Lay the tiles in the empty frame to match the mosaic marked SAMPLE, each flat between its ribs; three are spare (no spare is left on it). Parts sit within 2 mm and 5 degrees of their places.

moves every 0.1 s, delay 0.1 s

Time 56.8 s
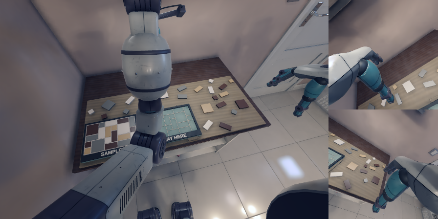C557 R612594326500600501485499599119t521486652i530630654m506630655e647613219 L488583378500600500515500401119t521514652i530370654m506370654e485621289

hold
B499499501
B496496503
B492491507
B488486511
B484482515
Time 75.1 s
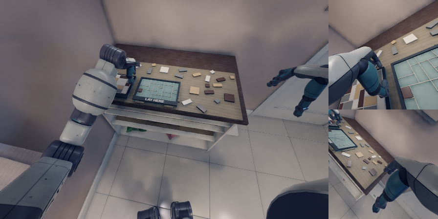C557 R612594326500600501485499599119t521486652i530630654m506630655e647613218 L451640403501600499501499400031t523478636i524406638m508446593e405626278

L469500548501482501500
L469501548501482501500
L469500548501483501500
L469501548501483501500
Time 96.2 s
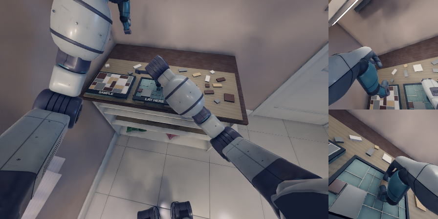C557 R494647393500600499525500597012t525535634i526577635m509556579e567636295 L460573406500600500515500401033t523478638i524405640m509446593e411592311

R500491500t500497500i500504500m500500501
R500493500i499506500m500499506
R500497500t499500500m500500507
Rm500500507
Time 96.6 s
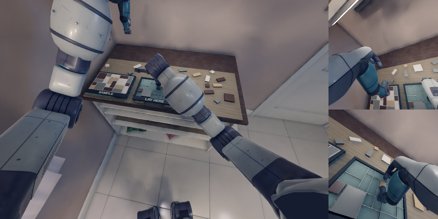C557 R495645393500600500525500597016t525532634i526581636m509556581e567635295 L460573406500600500515500401033t523478638i524405640m509446593e411592311

Rm500500507
Rm500499506
R500497501m500499505
R500492503
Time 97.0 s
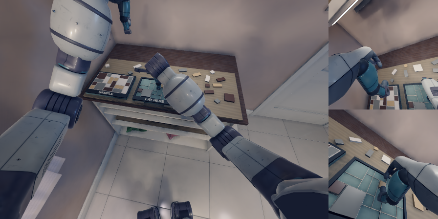C557 R495645393500600499525500597016t524532634i525584636m509555590e567635295 L460573406500600500515500401033t523478638i524405640m509446593e411592311

R501488513t500497500i500503500
R503489529t500494499i499507499
R505493543500499500500t500491501i499510501e495482524
R506497550t499492503i498508503e495480526
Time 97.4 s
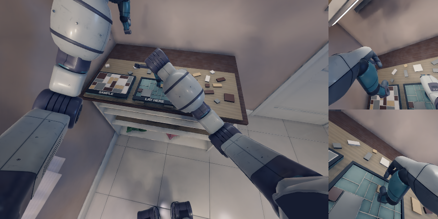C557 R495641398500600499525500597020t524530634i525586635m509554592e565633300 L460572406500600500515500401033t523478638i524405640m509446593e411592311

R506500552e494479525
R506501553501499501500
R506503551501498501500
R505508547
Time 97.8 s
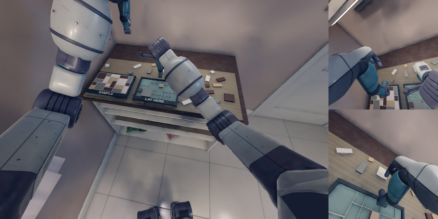C557 R497640418500600499524501597032t523522636i524594638m509554592e562624310 L460572406500600500515500401033t523478638i524405640m509446593e411592310

R504512537
R502514522502499500500
R501512509
hold
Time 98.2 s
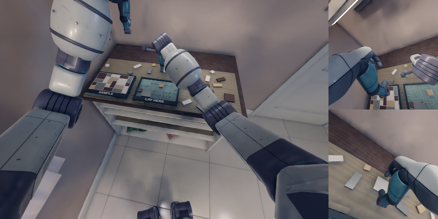C557 R499644433500600499522501598032t523522637i524595638m509554592e558618316 L460573406500600500515500401033t523478638i524405640m509446593e411592310

hold
hold
R500500500500500500500
hold
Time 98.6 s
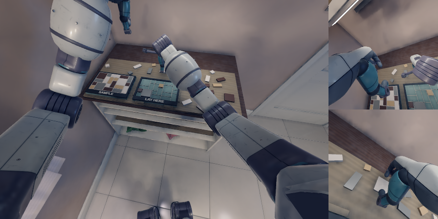C557 R499646434500600500522500598032t523522637i524595638m509554592e558618316 L460572406500600500515500401033t523478638i524405640m509446593e411592311

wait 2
R501506500
R501512500
R501514499
R500510500
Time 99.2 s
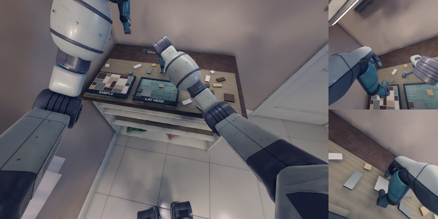C557 R499648434500600500522500598032t523522637i524595638m509554592e558619315 L460572406500600500515500401033t523478638i524405640m509446593e411592311

hold
hold
R500501499
Ri501497497
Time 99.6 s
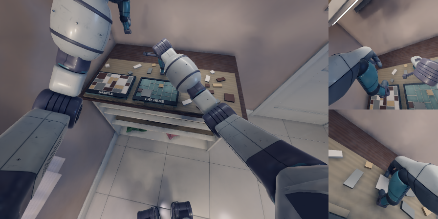C557 R499650434500600500522500598032t523522637i524595638m509554592e558619314 L460572406500600500515500401033t523478638i524405640m509446593e411592311

R500501500i500499500
Rt500503499i500497500m500500499
Rt501505499m500500497
Rm500499496
Ri500497499m500500496
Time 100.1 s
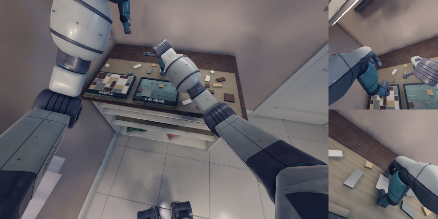C557 R499650434500600500522500598030t523523636i524593638m509554591e558620314 L460572406500600500515500401033t523478638i524405640m509446593e411592311

Rm500500496
Rt500503499
hold
hold
